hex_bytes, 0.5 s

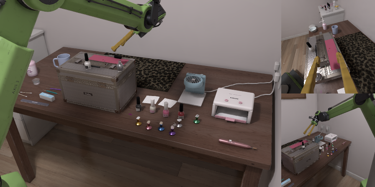R -124 468 1186, -65 68 35, 47 -1 88, 58. Camera 1507, -2 53 85, 100 4 0

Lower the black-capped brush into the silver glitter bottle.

863A3AA058A87AF780655
